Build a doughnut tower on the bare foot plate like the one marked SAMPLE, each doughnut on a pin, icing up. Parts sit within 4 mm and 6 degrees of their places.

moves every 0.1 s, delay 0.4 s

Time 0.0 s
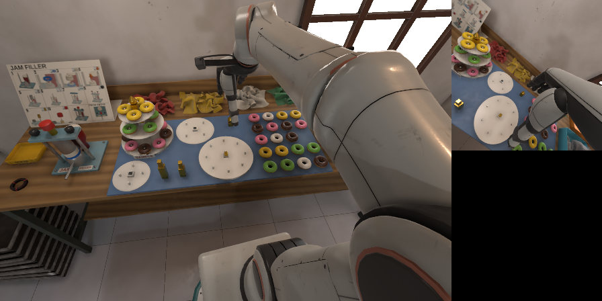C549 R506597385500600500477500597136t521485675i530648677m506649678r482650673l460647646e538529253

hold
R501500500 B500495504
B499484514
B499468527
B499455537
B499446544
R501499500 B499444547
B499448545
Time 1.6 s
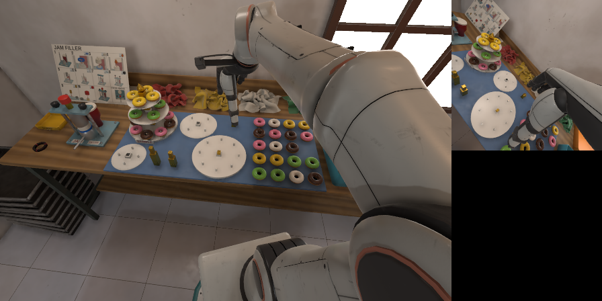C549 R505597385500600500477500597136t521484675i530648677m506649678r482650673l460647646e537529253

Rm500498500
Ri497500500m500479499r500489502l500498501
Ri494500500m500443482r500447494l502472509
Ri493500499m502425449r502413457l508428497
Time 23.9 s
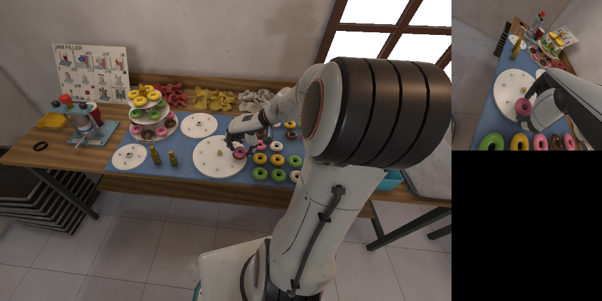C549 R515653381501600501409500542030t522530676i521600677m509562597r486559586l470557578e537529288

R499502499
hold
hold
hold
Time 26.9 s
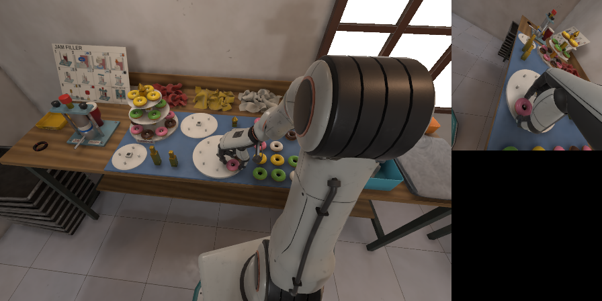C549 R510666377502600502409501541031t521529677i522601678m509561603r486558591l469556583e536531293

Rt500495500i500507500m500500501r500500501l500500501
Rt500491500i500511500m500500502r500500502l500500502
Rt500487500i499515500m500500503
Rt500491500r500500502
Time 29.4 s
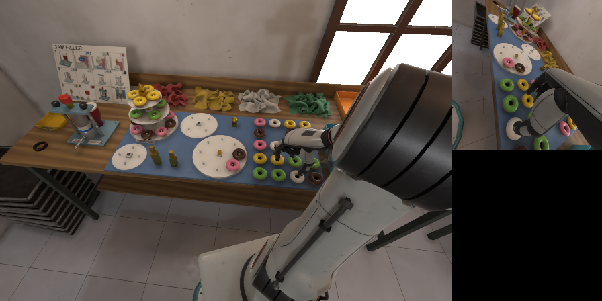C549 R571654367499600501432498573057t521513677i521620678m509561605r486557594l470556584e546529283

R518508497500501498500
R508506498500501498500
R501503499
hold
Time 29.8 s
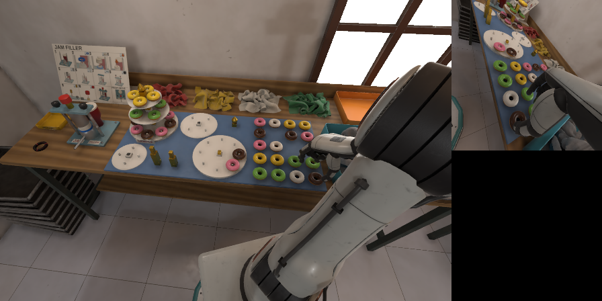C549 R591657363498600500440499580057t521513677i521620678m509561605r486557594l470556584e555532287

hold
hold
hold
hold
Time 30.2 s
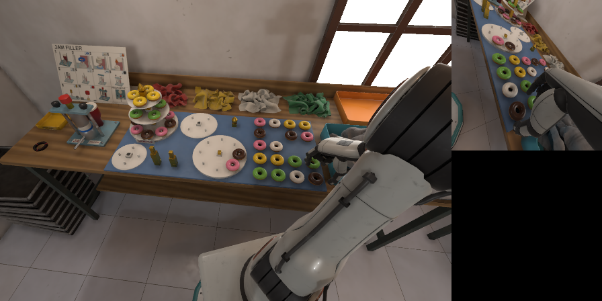C549 R595659363500600500441500581057t521513677i521620678m509561605r486557594l470556584e557532287

hold
R499500500
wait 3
R500507499t500506500i500496500
R501516500t500512500i500490500
R501519500t500512500i500489500
R500516499t500510500i500489500
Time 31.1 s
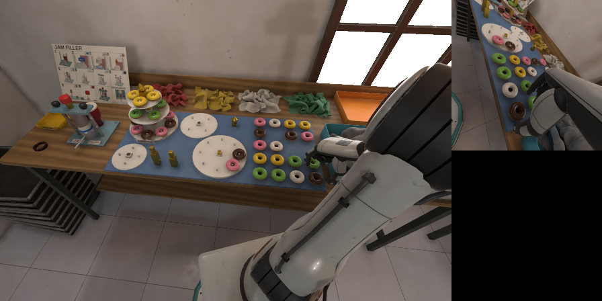C549 R595660363500600500441500581057t521513677i521620678m509561605r486557594l470556584e556532287

R499511499t500500499i500497500
R499507500t501502499i501495499m500501497r499500497l500500498
Rt501503499i501495499m500500496r499500496l500500496
Rt500504500m500500495r500500496
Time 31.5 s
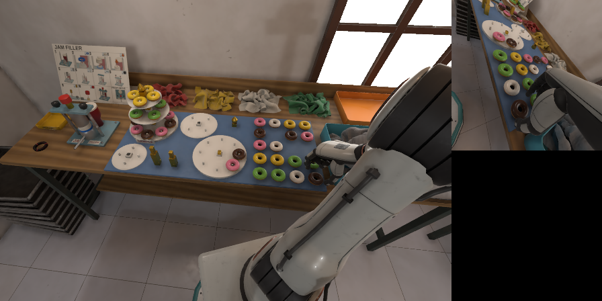C549 R595665363500600500441500581042t521523677i521611678m509561605r486557594l470556584e559534290

Rm500500496r500501496l501501497
Rm500501497r500501497l501501497
Rt500503500i500497500m500500498
R500499499r500501499l500500499
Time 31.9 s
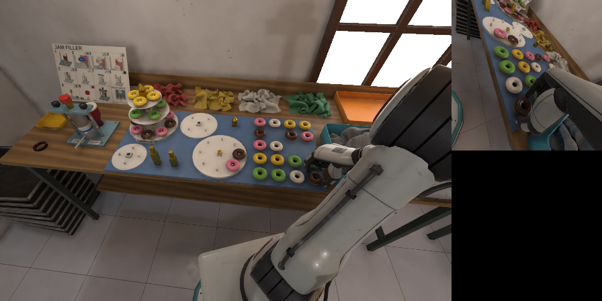C549 R595669363500600500441500581035t522527676i522604678m509562602r486557591l470556582e561535291

R500492499t500504500i500496500m500500499r500501499
R499484501
R494476509500502500500
R486473517500505500500
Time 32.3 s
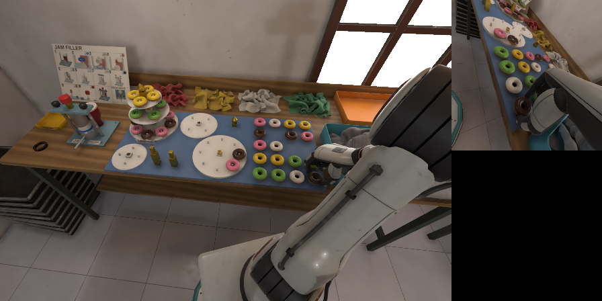C549 R595669363500600500441500581034t521527676i522604678m509562598r486558587l470557578e561535291

R474474521500508500500
R462476520500510500500
R454478516500512500500t501505499i500496499
R452480513500513500500
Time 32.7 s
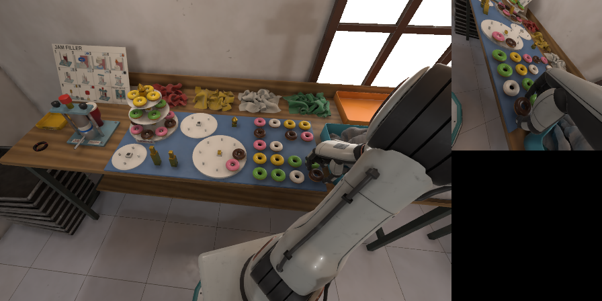C549 R594661365500600500443500582033t521528677i521603678m509562597r486559586l469557578e555532288

R452483510501514500500
R452484509501515500500
R455486507501514501500
R460488505501512501500
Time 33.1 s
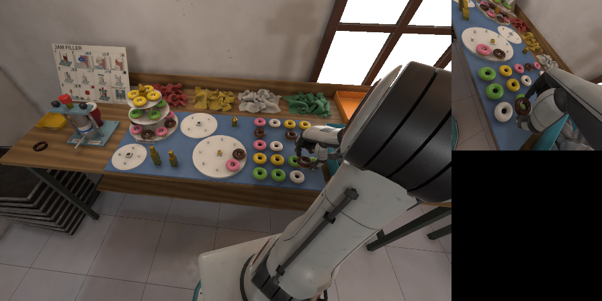C549 R579652373500600499455501589033t521529677i521603678m509562597r486559586l469557578e545529281

R464491504501511501500
R468492503500510500500
R472493502500509500500
R474494502501508501500
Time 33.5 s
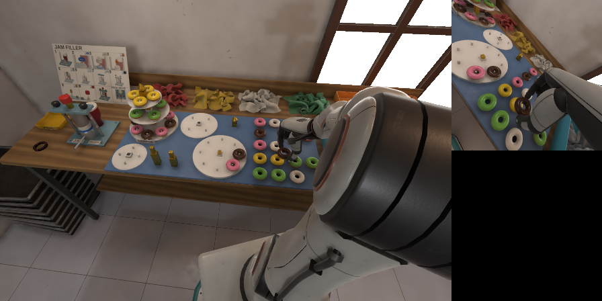C549 R557645377501600499477501597032t522529676i521602678m509562597r486559586l469557578e533527265

R474495502501508501500
R474496502500508501500
R474496501500507501500
R475497501500507501500
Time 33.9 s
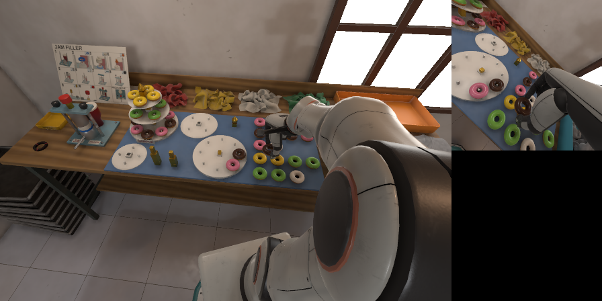C549 R544642379501600499492501600031t522530676i521602678m509562597r486559586l469557578e532528257

R474498500500508501500
R471498500500508501500
R471499500500508501500
R471500499499508501500
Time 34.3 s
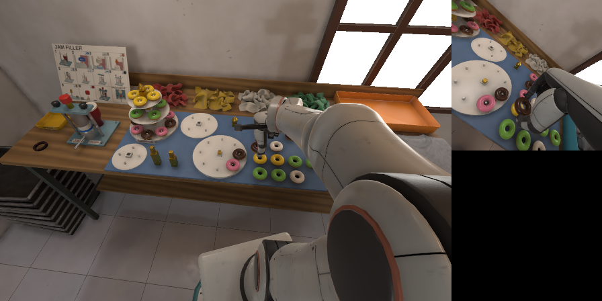C549 R534640379501600500502500600031t522530676i521602678m509562597r486559586l469557578e534528255

R465503498499510500500
R457507497500512500500
R456513494500511500500
R461519491500510501500
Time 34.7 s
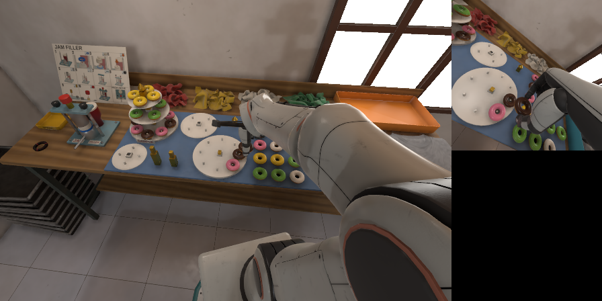C549 R520640380500600500516500599031t522530676i521602678m509562597r486559586l469557578e537528257

R470523489500508501500
R481524489499506501500
R490522490499504501500
R496517493t499503500i501496500
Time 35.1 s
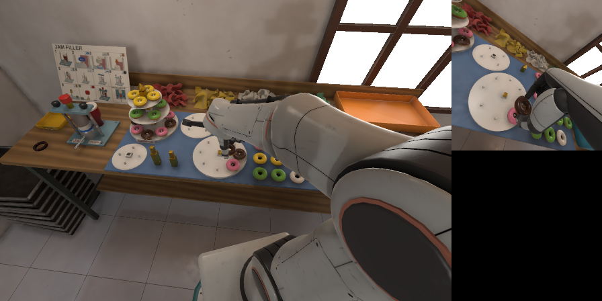C549 R505643378501600500530499595031t522530676i521602678m509562597r486559586l469557578e537528264

R499511495
R500506497
R501503498
R501501499
